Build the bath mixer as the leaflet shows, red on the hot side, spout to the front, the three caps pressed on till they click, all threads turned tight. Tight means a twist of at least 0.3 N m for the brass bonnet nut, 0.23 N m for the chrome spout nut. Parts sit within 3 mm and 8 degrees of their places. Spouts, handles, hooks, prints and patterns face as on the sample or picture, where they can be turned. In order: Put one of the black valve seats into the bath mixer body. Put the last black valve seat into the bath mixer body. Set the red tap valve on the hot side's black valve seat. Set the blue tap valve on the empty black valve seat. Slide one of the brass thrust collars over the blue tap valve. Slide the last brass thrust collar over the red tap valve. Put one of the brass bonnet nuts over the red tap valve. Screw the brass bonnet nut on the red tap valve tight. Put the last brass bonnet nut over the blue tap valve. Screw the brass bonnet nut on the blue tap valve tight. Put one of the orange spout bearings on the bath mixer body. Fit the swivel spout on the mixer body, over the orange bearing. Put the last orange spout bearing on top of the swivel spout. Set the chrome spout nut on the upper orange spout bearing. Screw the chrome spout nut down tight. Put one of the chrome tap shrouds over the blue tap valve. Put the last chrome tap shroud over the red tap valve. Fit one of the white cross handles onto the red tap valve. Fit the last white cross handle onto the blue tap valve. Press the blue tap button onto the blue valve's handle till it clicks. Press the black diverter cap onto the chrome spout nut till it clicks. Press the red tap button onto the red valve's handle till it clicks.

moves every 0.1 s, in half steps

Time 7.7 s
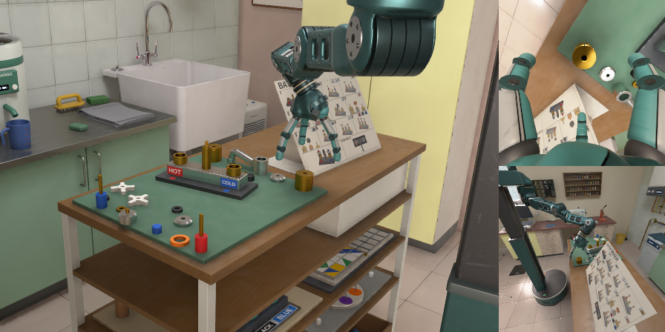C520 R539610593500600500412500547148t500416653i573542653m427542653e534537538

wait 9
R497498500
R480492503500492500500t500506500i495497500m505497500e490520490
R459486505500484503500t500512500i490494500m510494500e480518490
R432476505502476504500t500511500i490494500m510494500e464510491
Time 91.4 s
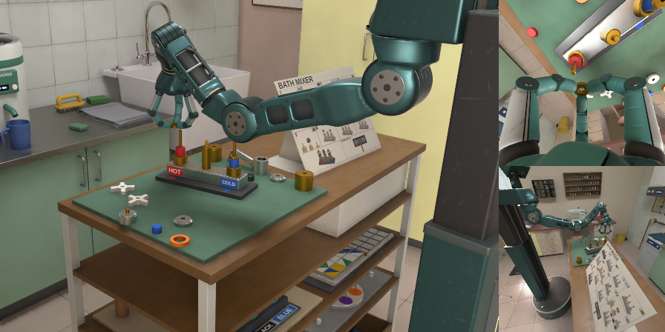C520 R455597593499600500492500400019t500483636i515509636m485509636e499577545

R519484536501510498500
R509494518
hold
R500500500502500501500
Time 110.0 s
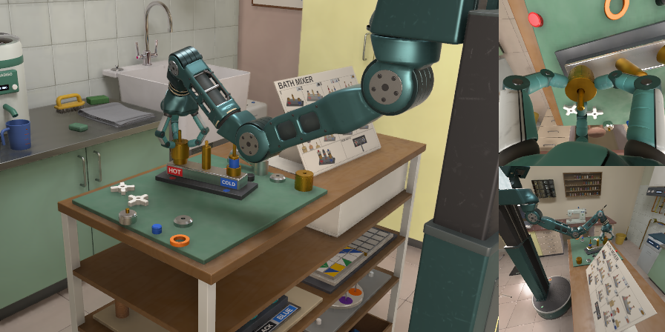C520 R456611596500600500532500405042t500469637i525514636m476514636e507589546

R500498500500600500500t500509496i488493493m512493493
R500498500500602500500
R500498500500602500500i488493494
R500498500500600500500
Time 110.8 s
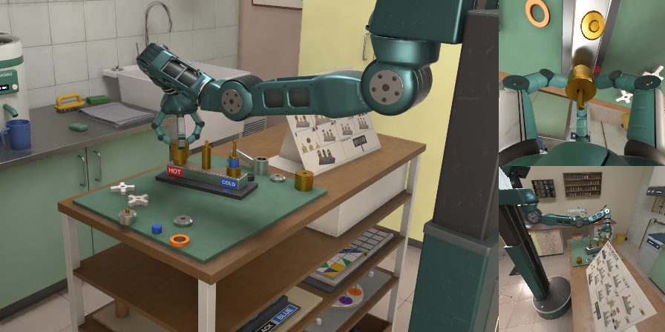C520 R456611596500600500427500431044t500468638i526515636m475514636e497566548

R500500500500424500500t500498499i501501499m499501499
R501502498500402500500t500498501i502501500m498501499
R500502500500398500500t500498501i503502502m497502500
R502502501500396500500m498501501
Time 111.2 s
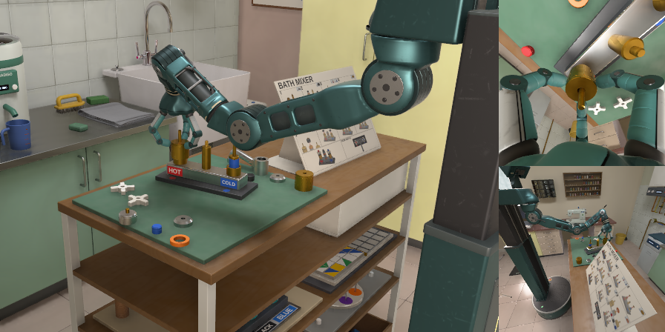C520 R456611596500600500488500401049t500465638i528516637m473516636e502582546

R502500501501396498500t500499501m498501503
R502500501501396498500t500500501i501500501m498501503
R502500501500400500500t500504498i498499499m502499500
R502500501500436500500t500507498i496497499m504498499
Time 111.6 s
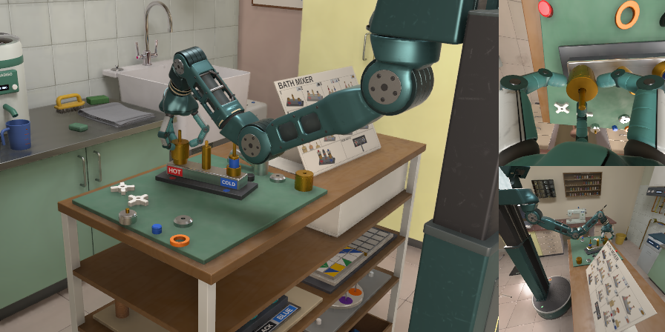C520 R456611596500600501557500418048t500467638i528516637m472516638e508590547

Rt500506498
R501500498499500502500t500498500i501501500m503498499
R501500498t500499500i497498498m503498498
R501500498500502500500t500504498i491495495m508496495
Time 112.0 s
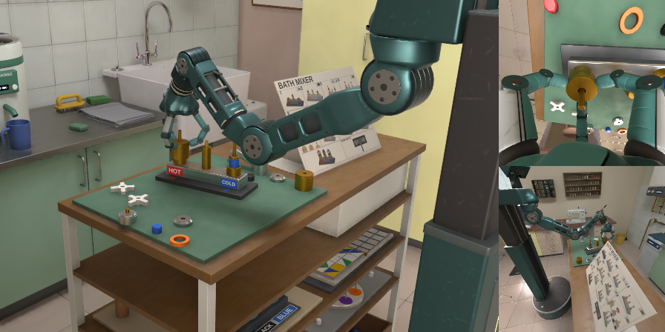C520 R456611596500600501559501419044t500468637i527515637m475514636e510591548

Rt500509497i486492493m512493493
R500500500500506500500t500510496i486492492m513493492
R499498502500536500500t500509496m512493493
R500498500500574500500
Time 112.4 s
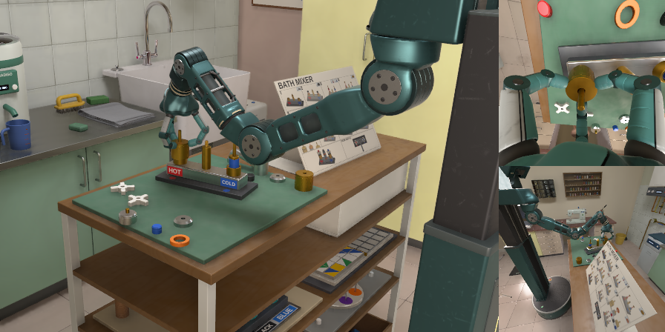C520 R456612596500600500544500410041t500470637i525514636m477513635e509591547

R500498500500596500500i487493493
R500498500500600500500
R502498501500600500500
R502498501500602500500
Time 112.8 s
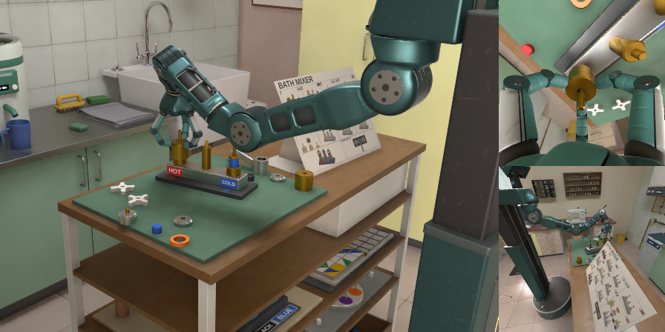C520 R456612596500600500473500404041t500469637i525514636m477513635e502583545

R502498501500602500500
R502498501500596500500t500507497i490494495m509495495
R503498499500568500500t500503499i496498498m504498498
R503498499t500499500i500500501m500500501
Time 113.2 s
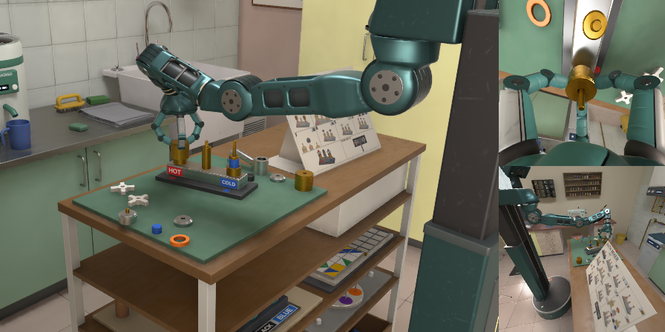C520 R456612597501600501425501434042t500469637i525515636m476514636e497566548

R501498498499474502500t500499500i501501500m499500500
R501500498499430502500t500498500i501501500
R501502498500406500500t500498501i502501500m499501499
R500502500500398500500t500497502i503502502m497502500
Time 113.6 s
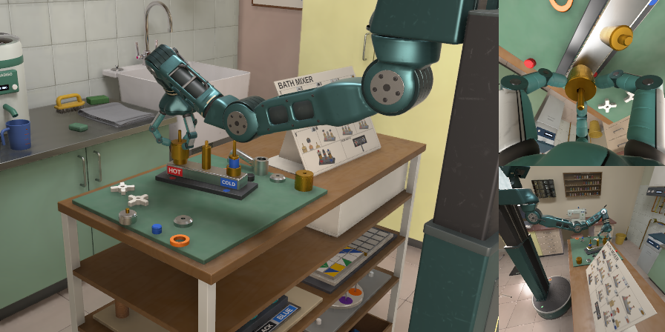C520 R456611596500600501466501406047t500466638i527516637m475515636e500577546

R501500503500396500500i502501502
R502500501500396500500m497502502
R502500501500396500500t500501500
R502500501500396500500t500502499i500500499m501499500
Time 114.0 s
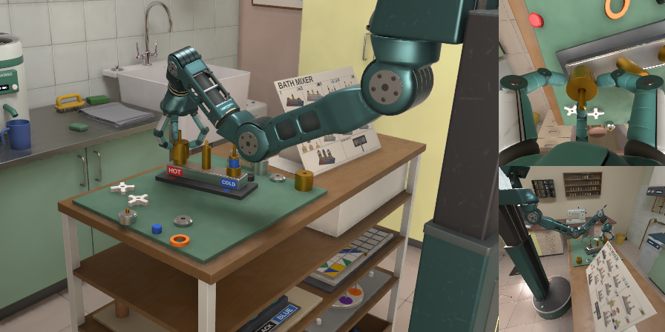C520 R456611596500600500540500408051t500465639i529517638m471517638e507589546

R502500501500426500500t500507497i496498498m504498499
hold
R501500498500498500500m504498500
R501500498500506500500t500498501m501499499
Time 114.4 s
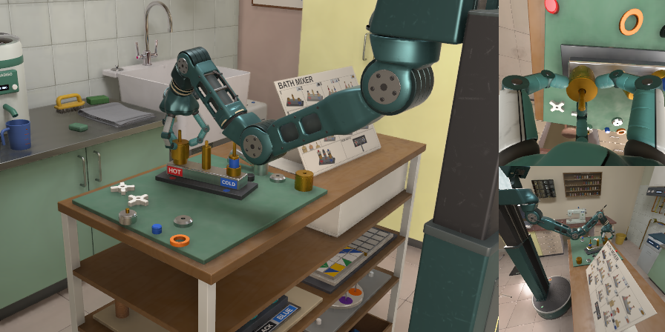C520 R456611596500600501559501420044t500470637i527515637m475515637e510591548

R501500498500532500500t500502499i493496496m506496496
R501500498500570500500t500507497i488493494m510494494
R498500499500594500500t500510496i487492493m513493493
R498500499500600500500t500509496i489493494m511493494
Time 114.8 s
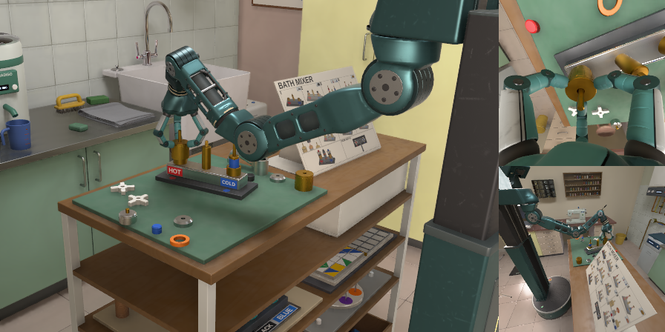C520 R456611596500600500513500401041t500470637i524514636m476514635e506588546

R500500500500600500500
R500500500500600500500
R500500500500600500500m511493494
R500500500500600500500t500508496i490494495m510494495
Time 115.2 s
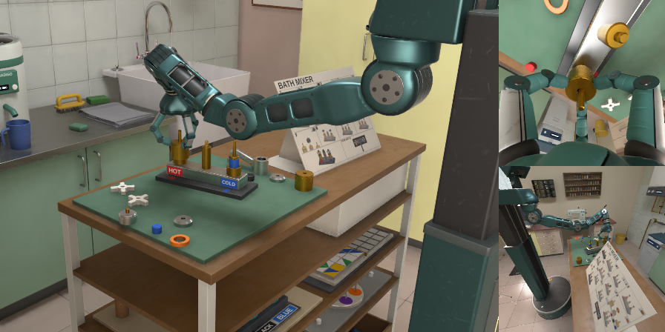C520 R456611596500600500444500417041t500470637i524514636m476514635e500576546

R500500500500574500500t500504498i495497498m505497498
R500500500500536500500t500499500i500500501m501500500
R500502500500486500500i501501500m499500500
R500502500500440500500t500498500i502501500m498501500
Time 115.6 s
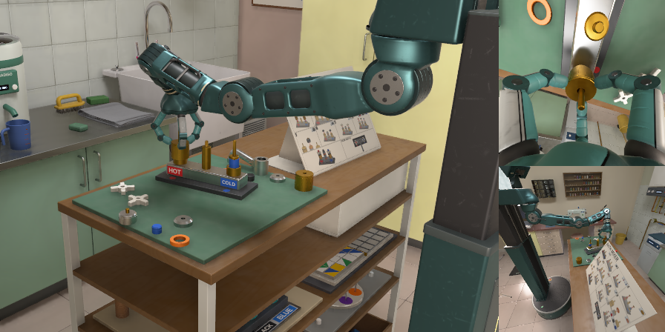C520 R456611596500600500433500426044t500468637i525515636m475515636e497567548

R500502500500410500500t500498500i502501499
R500500500500398500500t500497502i503502501m497502501
R502500501500396500500t500497502i502501502
R502500501500396500500t500499501i502501502m498501502
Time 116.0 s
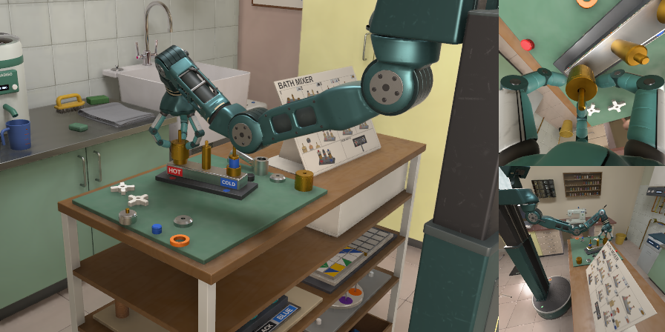C520 R456612596500600500500500400050t500465639i528516637m472516637e503584546

R502500501502396501500m499501502
R502500501502396501500t500501500
R500500500500420500500t500507498i496498499m504498499
Rt500506497m504498498
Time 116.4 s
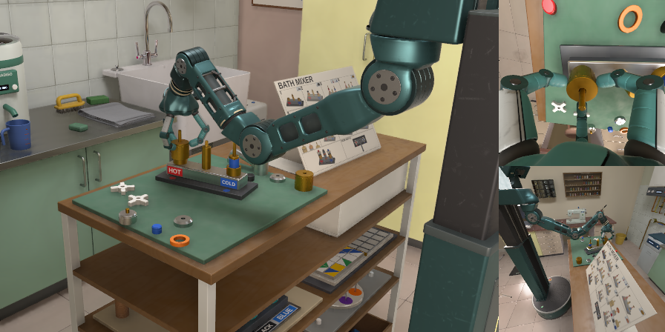C520 R456611596500600500559500419046t500469638i528516638m473516638e509591547

R502500501500494500500
Rt500497500i501501500m503498499
R501500498m505497500
Rt500501500i494496497m505497498
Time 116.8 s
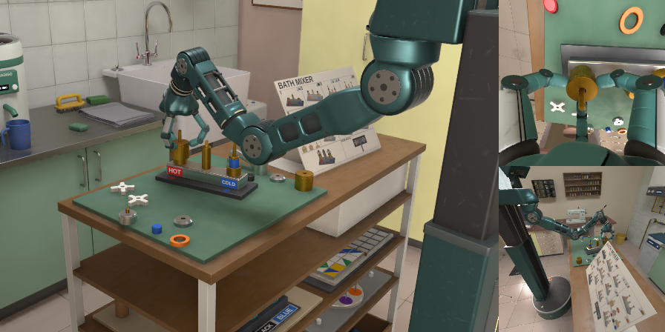C520 R456611596500600501559500419045t500467637i528516638m476514637e509591548

Rt500507498i488493494m509495495
R501500503500522500500t500510496i484491491m512493491
R501500503500560500500m512493492
R500500500500590500500
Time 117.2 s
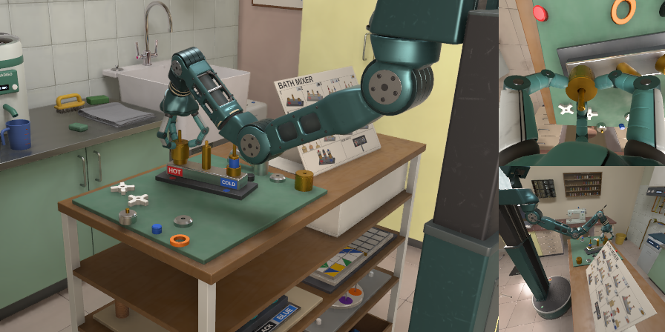C520 R456612596500600500534500406041t500470637i525514636m477513636e508590547

R500500500500600500500
R500500500500600500500
R502498501500602500500
R503498499500602500500
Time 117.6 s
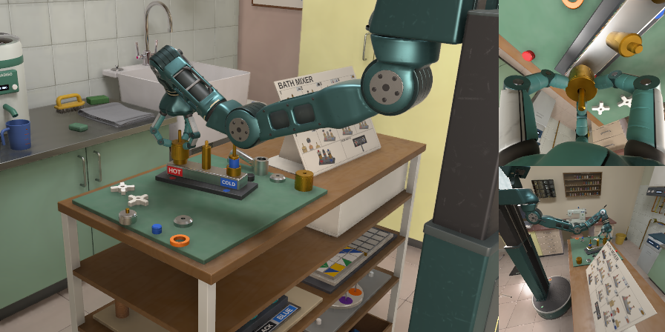C520 R456612596500600501463500407041t500470637i525514636m477513636e501581546

R503498499500600500500
R503498499500580500500t500504499i493496497m506496497
R503498499500546500500t500501500i499500500m501500500
R501500498497496501500t500499500i501500500m499500500
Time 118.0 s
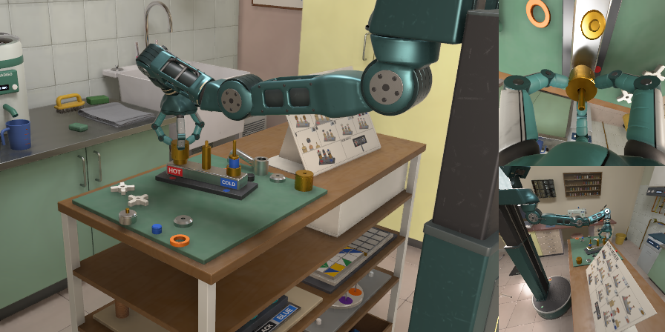C520 R456611597501600501425501434042t500469638i526515637m476514637e497566548

R501500498497446501500t500498500i501501500m499501500
R501502498498414499500t500498499i502501499m499501499
R501502498500400500500t500497501i502501501m498501500
R500500500500396500500i503502502m498501499
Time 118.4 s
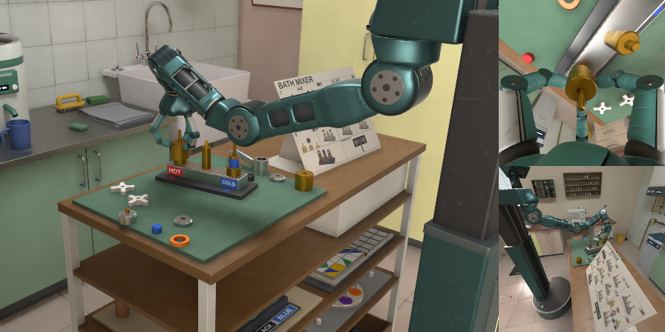C520 R456612596500600500477500403047t500466638i528516637m474515637e501580546

R502500501500394500500t500498502i502501502m497501500
R502500501500394500500t500500501m497502502
R502500501500396500500
R499498502500412500500t500507498i496498498m504498500
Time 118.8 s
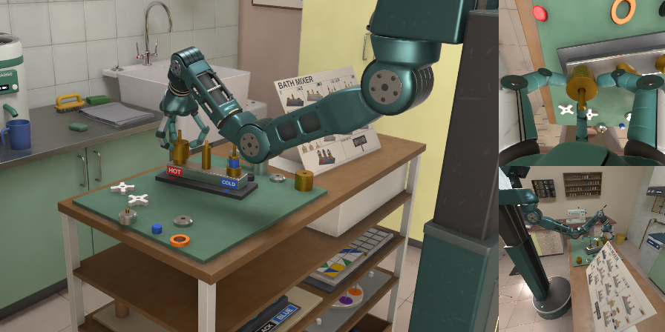C520 R456612596500600500550500413051t500466639i529517638m471517638e508590547

R502500501500454500500t500507497
Rt500505498
R501502498500502500500t500497500i501501500m504498499
R501500498500520500500t500499500i497499499m505497498
